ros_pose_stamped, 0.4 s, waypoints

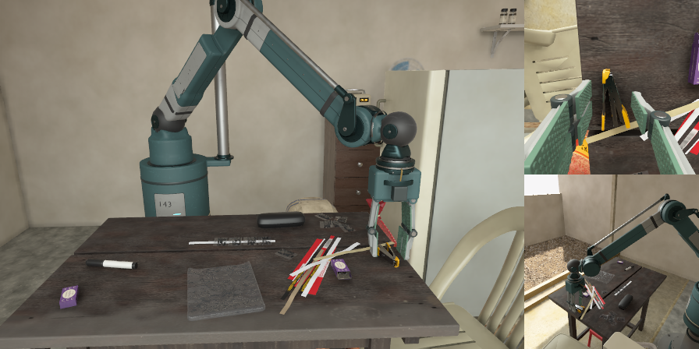R 735 701 35, 0 0 -100, -3 -100 0, 62. Camera 1593 364 474, -96 2 -27, 2 100 -2
pose: {position: {x: 0.7353, y: 0.7014, z: 0.0349}, orientation: {x: -1.000, y: 0.017, z: -0.001, w: 0.001}}
gripper: {position: 0.0617}

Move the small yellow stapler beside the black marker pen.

pose: {position: {x: 0.7356, y: 0.7012, z: 0.0315}, orientation: {x: -1.000, y: 0.017, z: 0.000, w: 0.001}}
gripper: {position: 0.0217}
